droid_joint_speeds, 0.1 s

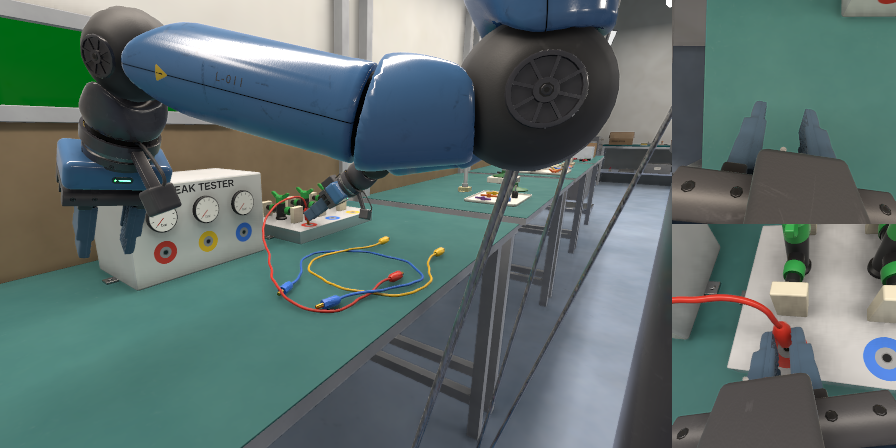R joints 7 5 74 33 -34 -43, 616 -215 867, 76 21 -62, 27 -96 0, 15. L joints 24 -14 119 11 -74 -34, 440 330 955, 53 4 -85, -13 -98 -13, 34. Torso joints 797. Base. Camera -31 474 1078, 61 -75 -25, -77 -63 -1

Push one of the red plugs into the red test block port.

[-0.01, 0.02, -0.05, -0.02, 0.01, 0.01, 0.93, -0.01, 0.01, -0.01, -0.01, 0.00, 0.01, 0.64, -0.001, 0.000, 0.000, 0.00]
